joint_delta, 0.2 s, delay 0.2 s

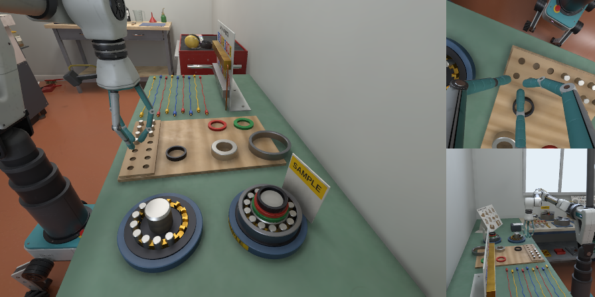R joints 122 46 -105 132 106 -82 -4, 457 -125 959, 0 0 -100, 5 100 0, 19, tips 0 -26 199, 10 5 199, -10 5 200. Torso joints 285. Base. Camera 657 -576 1270, 5 80 -60, 100 -4 3

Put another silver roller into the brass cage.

R499374511532502562779500t500500500i500500500m500500500
